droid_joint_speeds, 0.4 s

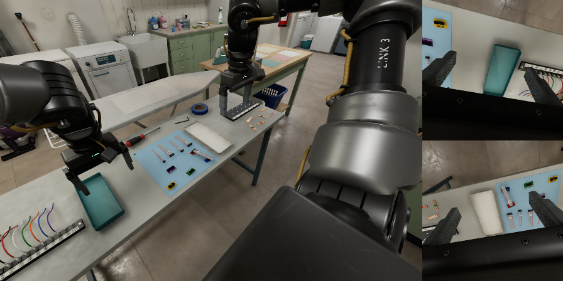R joints -21 131 21 107 -72 34 128, 431 -491 316, 0 0 -100, 0 100 0, 110. L joints 126 -17 -130 79 -44 42 -169, 523 -68 223, 0 0 -100, 0 100 0, 110. Torso joints 717. Camera 110 -60 619, 54 -53 -66, -70 -71 0

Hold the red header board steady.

[0.00, 0.01, 0.00, -0.01, 0.00, 0.01, -0.01, 0.00, 0.00, -0.01, 0.00, -0.01, 0.00, 0.01, 0.00, 0.00, -0.035]
